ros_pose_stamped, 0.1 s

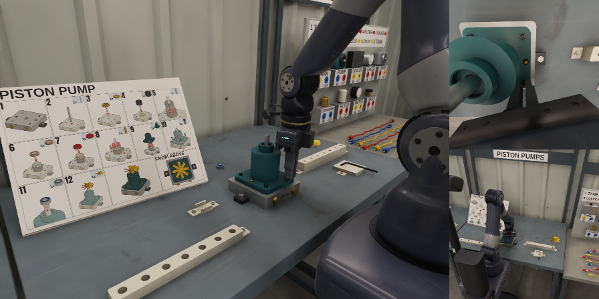R 359 -35 54, 0 0 -100, 27 -96 0, 9. Base. Camera -19 519 352, 70 -62 -34, -66 -75 1
pose: {position: {x: 0.3590, y: -0.0348, z: 0.0544}, orientation: {x: 0.990, y: 0.138, z: -0.002, w: 0.000}}
gripper: {position: 0.0094}
base: {forward: 0.0000, left: 0.0000, turn_left: 0.000}

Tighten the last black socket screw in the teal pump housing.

pose: {position: {x: 0.3604, y: -0.0359, z: 0.0547}, orientation: {x: 0.983, y: 0.184, z: -0.001, w: 0.000}}
gripper: {position: 0.0235}
base: {forward: 0.0001, left: 0.0000, turn_left: 0.000}
